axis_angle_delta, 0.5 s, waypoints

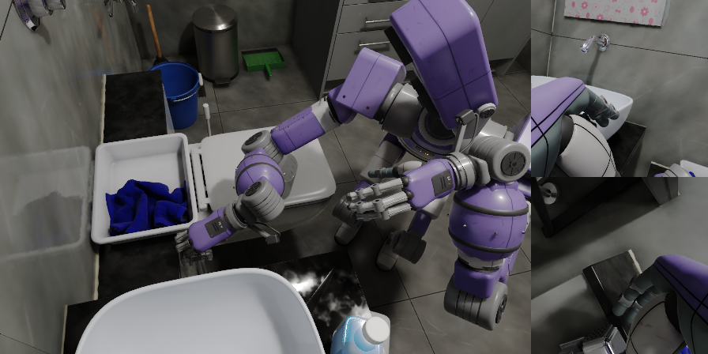R 644 -333 663, 3 -43 -90, 93 -33 19, 45, tips 15 17 124, 21 76 125, 4 77 126, -12 77 122. L 468 -61 947, 25 -78 -57, -92 0 -40, 96, tips 15 12 123, 21 -106 124, 4 -106 125, -13 -107 122. Camera 871 -15 1466, -49 -31 -81, -58 82 4

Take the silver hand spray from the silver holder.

right position: 0.3 -1.2 -1.9; rotation: 0.00 -0.01 -1.00 9.8; gripper: 4.5; thumb: 0.0 0.0 0.0; index: 0.0 0.0 0.0; middle: 0.0 0.0 0.0
left position: 0.1 0.0 0.0; rotation: -0.27 -0.96 -0.11 0.3
